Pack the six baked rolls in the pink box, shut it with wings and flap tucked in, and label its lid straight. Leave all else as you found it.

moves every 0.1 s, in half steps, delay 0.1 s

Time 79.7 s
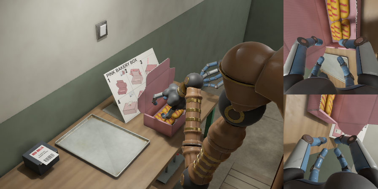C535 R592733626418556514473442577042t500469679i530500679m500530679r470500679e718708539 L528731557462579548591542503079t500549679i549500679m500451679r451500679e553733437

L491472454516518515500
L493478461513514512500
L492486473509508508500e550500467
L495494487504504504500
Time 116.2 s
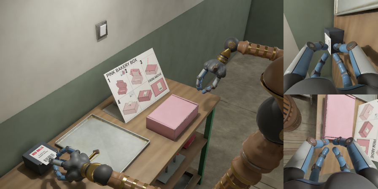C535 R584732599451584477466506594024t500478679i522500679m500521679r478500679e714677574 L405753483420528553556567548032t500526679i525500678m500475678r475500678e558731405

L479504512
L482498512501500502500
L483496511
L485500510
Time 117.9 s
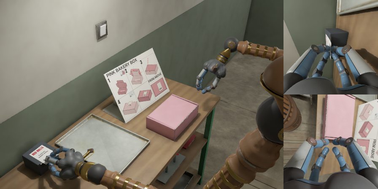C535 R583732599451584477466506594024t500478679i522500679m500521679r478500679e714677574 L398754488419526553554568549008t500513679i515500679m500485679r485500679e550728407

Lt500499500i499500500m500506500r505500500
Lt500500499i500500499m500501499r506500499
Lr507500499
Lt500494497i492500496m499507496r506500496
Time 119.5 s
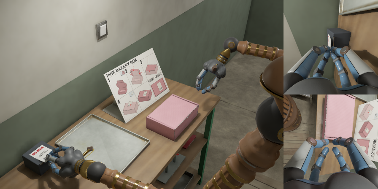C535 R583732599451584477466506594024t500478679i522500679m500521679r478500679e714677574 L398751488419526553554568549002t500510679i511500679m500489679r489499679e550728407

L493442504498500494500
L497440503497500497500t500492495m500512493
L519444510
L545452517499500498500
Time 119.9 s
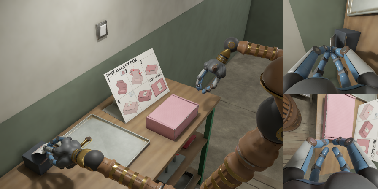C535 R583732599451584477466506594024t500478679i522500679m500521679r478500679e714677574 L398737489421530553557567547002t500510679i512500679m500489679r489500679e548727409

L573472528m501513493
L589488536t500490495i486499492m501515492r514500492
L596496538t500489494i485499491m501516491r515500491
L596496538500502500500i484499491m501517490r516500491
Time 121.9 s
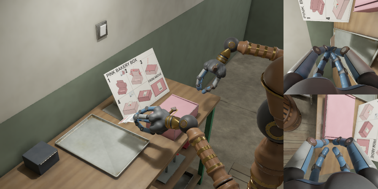C535 R584732599451584477466506594024t500478679i522500679m500521679r478500679e714677574 L497731535423533555560567544002t500510679i512500679m501489679r489500679e594736405

L580502550
R496498498 L580504550
R477502503493498495500 L579504552500502497500
R456508510487494490500e424478534 L577504553
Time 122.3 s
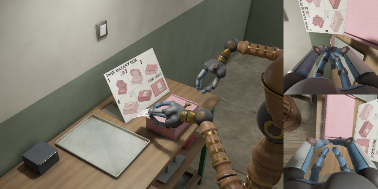C535 R583732599452584476466507594024t500478679i522500679m500521679r478500679e713677574 L515732547423533555560567544002t500510679i512500679m501489679r489500679e591736409

R440512516484492487500e402470539 L576506554
R434510518483494486500 L576506554e455490553
R435510515483494486500 L577504553
R436510514483494488500 L572504550t500491495i487499492m502514492r513500493
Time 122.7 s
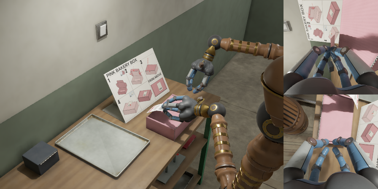C535 R570735602462584462463524590024t500478679i522500679m500521679r478500679e693671581 L532734560423533555560567544002t500510679i512500679m501489679r489500679e584734418

R439510514483494488500 L574504548t500492496i488499494m502513493r511501494
R442508514485494489500 L562502540499500498500t500492495i487499493r512501493
R452508508490496490500 L545500530
R467506504494498492500 L529500520
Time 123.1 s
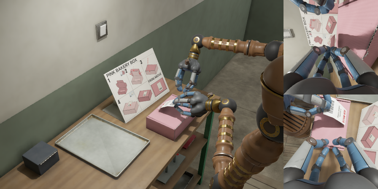C535 R558737605471581450461538584024t500478679i522500679m500521679r478500679e665666583 L546735569423533555560567544002t500510679i512500679m501489680r489499679e577731431

R486500501 L516498507t500492496i488499493r511501494
R496496498
hold
Lm499512493
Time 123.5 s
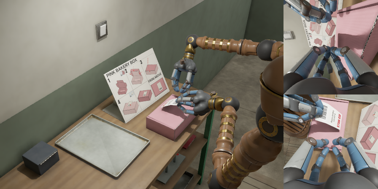C535 R554738606474581447461542582024t500478679i522500679m500521679r478500679e655664582 L550735572424534555561566544002t500510679i512500679m501489680r489500679e576730435

hold
hold
L497500497
L497500497
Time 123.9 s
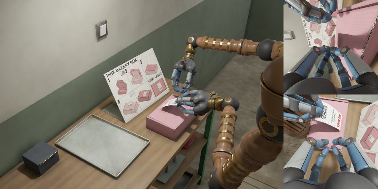C535 R553738606474581447462541582024t500478679i522500679m500521679r478500679e655664582 L550735572424534555561566543002t500510679i512500679m500489680r489500679e576730435

hold
hold
L503510495500502500500
L506522492500504500500
L506522492497502497500
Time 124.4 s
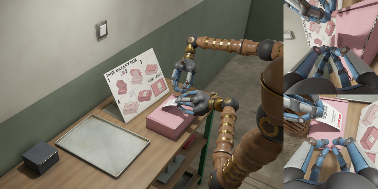C535 R553738606474581447462541583024t500478679i522500679m500521679r478500679e655664582 L550736572424534555561566543002t500510679i512500679m500489680r489500679e576730434

L505520493495500494500
L503518495491500486500
L503518495485502479500
L502512496484500477500i487499493m500513493r512501493
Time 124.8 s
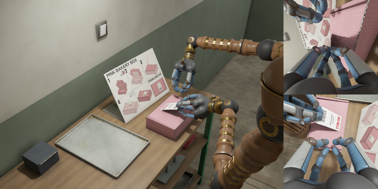C535 R554738606474581447462541583024t500478679i522500679m500521679r478500679e655664582 L551742571426540554565565540002t500510679i511500679m500489680r489500679e577730433

L502510496484500477500t499491495i486499492m500515492r514501492
L500506497486500480500t499490494i484499491m500516491r515501491
L499502496489500486500t499489494i484499490m500517490r516501490
L500500497494500492500t499491495i486498492m500514492r514501492
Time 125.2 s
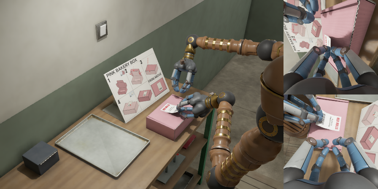C535 R553738606474581447462541583024t500478679i522500679m500521679r478500679e655664582 L552745571435558549575557533001t500510679i511500679m500489680r489500679e574729437

L500498497t499492496i487498493m500513493r512501493
Lt499493496i488499494m501512493
Lt499493496i488499493
Lt499492496
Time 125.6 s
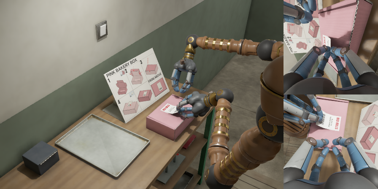C535 R553738606474581447462541583024t500478679i522500679m500521679r478500679e655664582 L552745571437561547577556531002t500510679i511500680m500489680r489500679e574728439

hold
L503498497
hold
hold
hold
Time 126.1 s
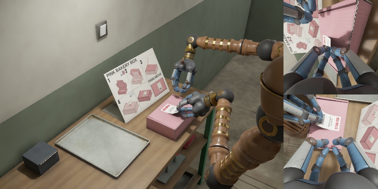C535 R553738606474581447462541583024t500478679i522500679m500521679r478500679e655664582 L552745571437561547577556531002t500510680i512499679m500489680r489499679e574728439

R488502479 Lt499494496i490499494m501510494r509501495
R474504462 Lt499496497i492499495m501508495r507501496
R464506450e479504494 Lt499496498i493499496m501507496r506501497
R457506442 Li494501497m499506497
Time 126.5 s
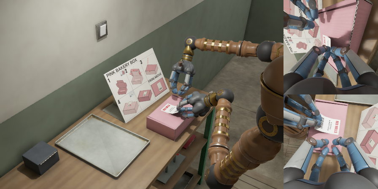C535 R550739601474581447462541582024t500478679i522500679m500521679r478500679e655665581 L552745571437561547577556531002t500510679i512499679m501489679r489500679e574728439

R456508438
R456508438 Lr506500497
R456508440 Lt499496498i494500497m500507497r505500497
R460510445e467506488 Lm500506497
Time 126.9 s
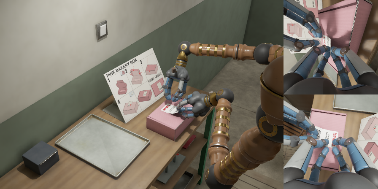C535 R540741588474581447462541583024t500478679i522500679m500521679r478500679e651668579 L552745571437561547577556531003t500510680i512500680m500488680r488500679e574728439

R473518460 Lt500497498i495500497
R485526476
R495528488
R499522496
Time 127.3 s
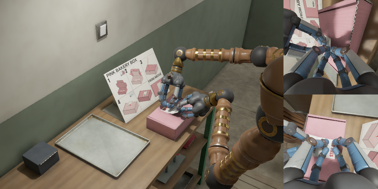C535 R534746581474581447462541582024t500478679i522500679m500521679r478500679e647670577 L552745571437561547577556531003t500511679i512500679m501489680r488500679e574728439

R500512497 Lr504500498
Rm498503501 L500498497i495500498
Rm497504502r497503502
Rm497505502r496504503
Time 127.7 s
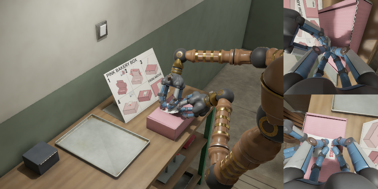C535 R534748581474581447462541583021t500478679i522500679m502518677r481498677e646671576 L552745571437561547577556531003t500511680i512500679m501489680r488500679e574728439

Rm497506503r495504503 Lt500497499i496500498m500504498r503500498
R501510494m496506503r495505503 L499498496t500499499i499500499m500501499r501500499
R501512494m496507503r494505503 Lt500501500i501500500m500499500r499500500
R501512494m496508504 L498498494502500499500t500501500i501500500m500499500r499500500
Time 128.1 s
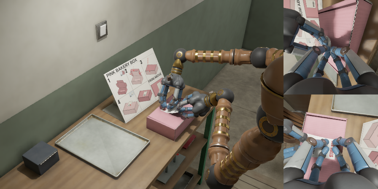C535 R534748581474581448462541583020t500478679i522500679m502518677r481498677e646671576 L552745571437561547577556531003t500511680i513500680m501488680r488500679e574728439

Rm495509505r493506504 L496498493505500496500t500502500i502500500m500498500r498499500
Rm495510505r492507504 L495498491505500496500t500503500i503500500m500498500r497499500
Rm494511505r491508504 L495496491505500496500t500506499i505500499m500495499r494499500
R501512494499498498500m494512505 L496496493505500496500t500513500i510500499m500490499r488499500
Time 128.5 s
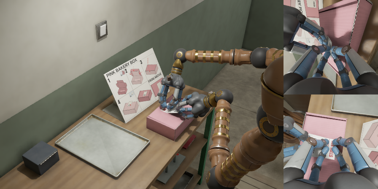C535 R534748581474581448462541583020t500478679i522500679m501518677r481497678e646671576 L551745570438561549578553532009t500514679i515500680m501486680r487501678e574729437

Rm494513506r490509504 L496496493505500496500t500519500i512500500m499487500r481498501
L500496490t500518499i509500500m499490500r479496501
Rm494515506r489510504 Lt500516501r480494503
Rm494516507r489510505 L506496495m500498500r497499501
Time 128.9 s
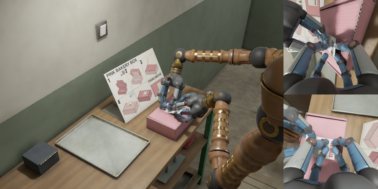C535 R534748581475581447461542582020t500478679i522500679m500517677r481498678e645671576 L549745569439562550579551534039t500532678i526500679m500474679r470500678e575730434

Rr488510505 L506496495t500505500i499500500m500501500r500500501
Rm495517507 L505496493t500498500i497500499m500504499r503501499
Rm495518507r488510505 Lt500496500
Rm495519507 L505496496
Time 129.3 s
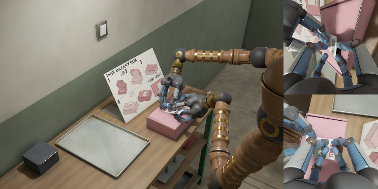C535 R534748581475581447461542582020t500478679i522500679m500518677r480499678e645671576 L550745568439561550579551534042t500536679i526500678m500475678r469500678e575730434

Rr487510505
Rm495520508r487510506 Lt500497499m500500499r501500500
Rm495520508r486510506
Rm495521508 Lt500499500i503500501m500496501r499500501
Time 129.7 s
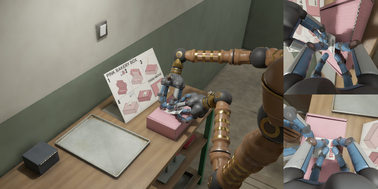C535 R534748581474581447461542582021t500478679i522500679m500519678r480500678e645671576 L550745568439561551579551534036t500532678i525500678m500477677r470500678e575730433

Rm495521508 Lt500496501r502500501
Rm495522508r485510506 L497500500r503500501
L496500501t500499500i499500500m500501500r501500500
Rm495523508r484510506 Lt500499499i497500499m500503499r503500499
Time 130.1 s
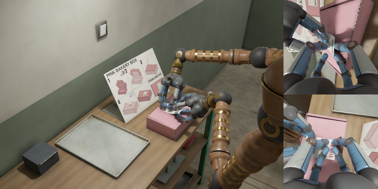C535 R534748581474581447461542582021t500478679i522500679m500519678r480500678e645671576 L550745568439562551579551533036t500528679i527500679m500473678r472500679e575730434

Lt500499500i501500500m500499500r501500500
Rm496524508 Li501500500
Rr483509506 Li502500501m500498501
Rm496525508 L502500496
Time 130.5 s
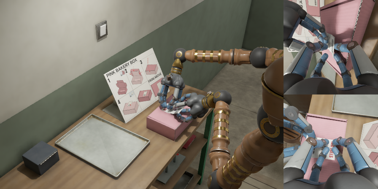C535 R534747581474581447461542582022t500478679i522500679m500519678r480501678e645671576 L550745568439561551579551533035t500528679i527500678m500473678r473500679e575730434

L506500495
Rr482509506 L511500491
Rm496526508 L513498487
Rr482508506 L517498486
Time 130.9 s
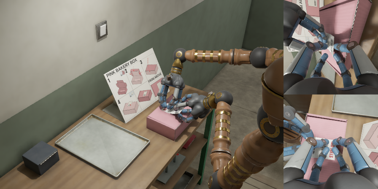C535 R534747581474581447461542582022t500478679i522500679m499520678r480501678e645671576 L552745567440561551579551533035t500528679i528500679m500473679r473500679e576730433

Rm497526509 L520498483
Rm497527509r481508506 L519496485e502502493
L514496486e499502496
R502518499r481507507 L508498491
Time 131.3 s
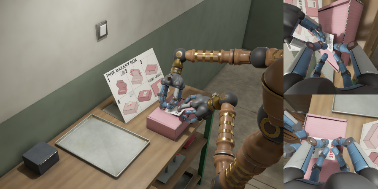C535 R534747581474581447461542582023t500478679i522500679m499520678r479501678e645671576 L556744564440561551580551533035t500528679i528500679m500473679r473500679e578731431

L503498495
Rm497528509r481506507
hold
hold
R504508499r480506507 L507488484t500504500i504500500m500496500r496500500
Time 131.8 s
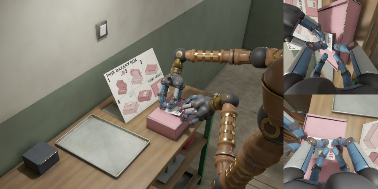C535 R534747581474581447461542582022t500478679i522500679m499520678r479501678e645671576 L557744563440561551579551533035t500528679i528500679m500473679r473500679e578731430

R507496496m498529510r480505508 L513478466
R514488491 L500474446500506500500m500496500r496500500
R518486488 L478472430500512503500
R529494479m497516504r491501503e533502509 L458474423499516506500
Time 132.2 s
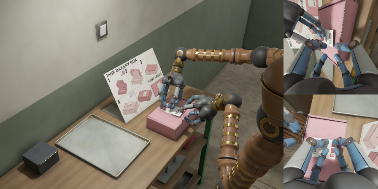C535 R535745580474581447461542582033t500478679i522500679m501531683r470504683e648671577 L558740556441562552580550532043t500531679i531500679m500469679r469500679e582733424

R535506471m496509502r496500501 L445478424499518506500
R529520476m494502500r501499499 L439482426498520504500
R519530485m492498499r504498498 L439482426498520504500
R508532491m491495498r505497498 L437482427498518504500
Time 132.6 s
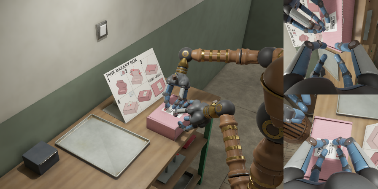C535 R541744577473581448461540583042t500478679i522500679m505539685r466505684e657673579 L547735540447561559583553519044t500531679i531500679m500468679r468500679e597736404

R504528492m490495499r503497499 L439484429498518504500
Rm489497500r502498500 L448486440498516504500
R502510490m489500501 L459488453500512503500
R505498491m488502501r498501501 L472490466500508503500
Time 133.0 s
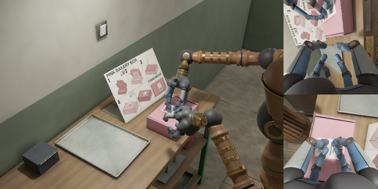C535 R542747576474581448461541583026t500478679i522500679m504524679r477499679e657674578 L535731525455560566583555506044t500531679i531500679m500468679r468500679e607735395

R510488490m489503502 L481494474500506503500
R519482485r500501500 L490496485
R528484477m496502501r502500499 L498498494
R532496476m506498499e531506503
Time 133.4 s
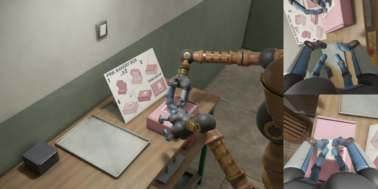C535 R544745574474581447461541582028t500478679i522500679m492525681r476500680e660674578 L530730520458560568582557502044t500531679i531500679m500468679r468500679e609734392

R529508479m508497498e526508500
R517514486m507497498
R506518492
R502516496r501500500
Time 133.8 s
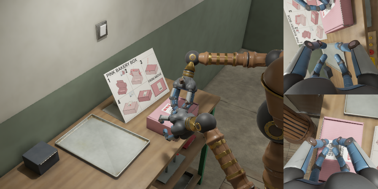C535 R549747570474581447461541582025t500478679i522500679m499523679r477500679e667676578 L530730520457560568582557502044t500531679i531500679m500468679r468500679e609734392

R499512496
hold
Rm498503502
Rm498504502r497502501
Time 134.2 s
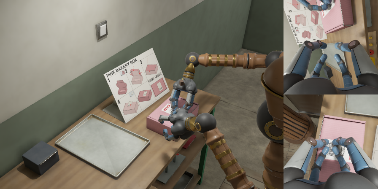C535 R550748571475581447461542582021t500478679i522500679m502519677r481498678e667677578 L530730520457560568582557502044t500531679i531500679m500468679r468500679e609734392

Rm497505503r496503502
Rm497506503
Rm497507504r495504502
R501506494m497507504
Rm496508504r494504502 L502500496
Rm496508504r494504503
Rm496509504 L500498497
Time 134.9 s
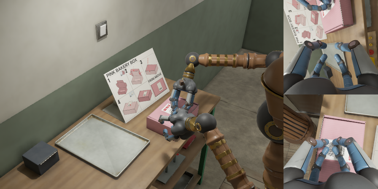C535 R550748570474581447461541582021t500478679i522500679m501519677r480499678e667677578 L531730520457560568582557502044t500531679i531500679m500468679r468500679e609734392

Rr494504503
Rm496510504
R499496496t500495499i505500500m496516504r487504503
R499476496t500490499i510500500m496523504r481504503
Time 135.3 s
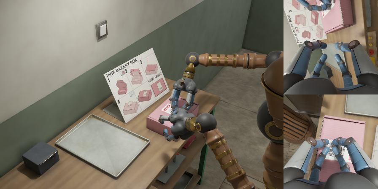C535 R550748570474581447461541582022t500478679i522500679m501520678r479500678e667677578 L531730520457560568582557502044t500531679i531500679m500468679r468500679e609734392

R507454505498502501500m497522503r481503502
R519442520497506503500m499512501r493499500e527480514
R535446539494514505500m502496498r503497498e546484512 L502498496
R550460560491520508500m503491498r506497499e561502502
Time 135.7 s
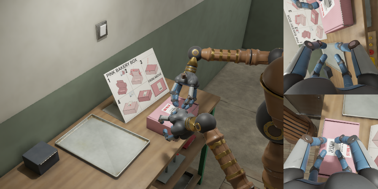C535 R552738574471580447464542583054t500468678i531500679m497542681r462503680e671675580 L530730520457560568582557502044t500531679i531500679m500468679r468500679e609734392

R557472569489522509500r505498499e566512495
R558476574489524509500m501495499e563512492
R558476574489524509500e559510490
R557476572489524509500e552510491
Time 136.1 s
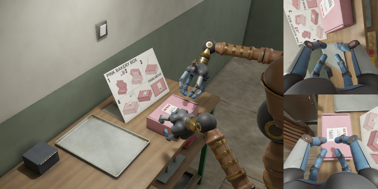C535 R564732590456573448476547585045t500468678i532500679m500532679r468500679e686676580 L531730520457560568582557502044t500531679i531500679m500468679r468500679e610734392

R557476569489524509500e549510491
R559476571491524508500e546506490
R553478565491522508500e536504491
R543482552492518506500
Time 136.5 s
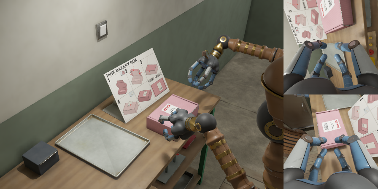C535 R577726607442566451489552584044t500468678i532500679m500532679r468500679e699678577 L531730520457560568582557502044t500531679i531500679m500468679r468500679e609734392

R532486539495514504500
R522490526497510503500
R513492515497506503500
hold
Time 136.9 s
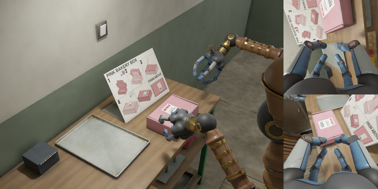C535 R583724615436562455495555583044t500468678i532500679m500532679r468500679e704679576 L531730520457560568582557502044t500531679i531500679m500468679r468500679e609734392

hold
hold
hold
hold
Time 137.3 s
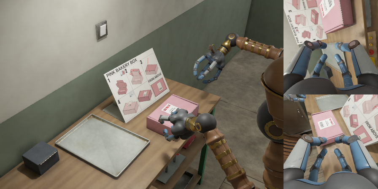C535 R583724616435561455495556583044t500468678i532500679m500532679r468500679e704679575 L531730520457560568582557502044t500531679i531500679m500468679r468500679e609734392

hold
hold
hold
hold
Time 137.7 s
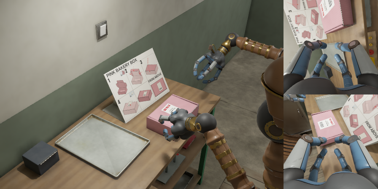C535 R583724616435561455495556583044t500468678i532500679m500532679r468500679e704679575 L531730520457560568582557502044t500531679i531500679m500468679r468500679e609734392

done
